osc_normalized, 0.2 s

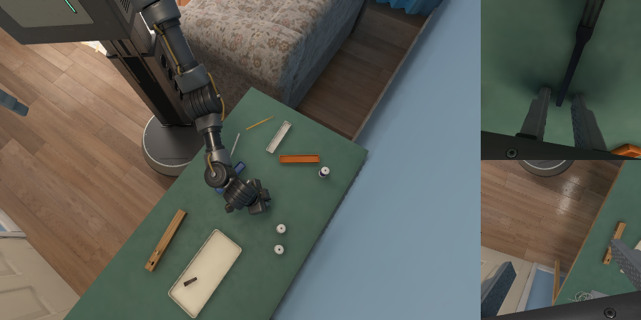R 456 21 1299, 0 0 -100, 0 100 0, 110. L 550 575 815, -8 38 -92, -98 -20 0, 26. Camera 702 551 1671, -34 -7 -94, -1 100 -7

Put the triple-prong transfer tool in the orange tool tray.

[0.000, 0.000, 0.000, 0.000, 0.000, 0.000, -1.00, 0.001, 0.003, 0.000, 0.000, 0.000, 0.000, 0.53]
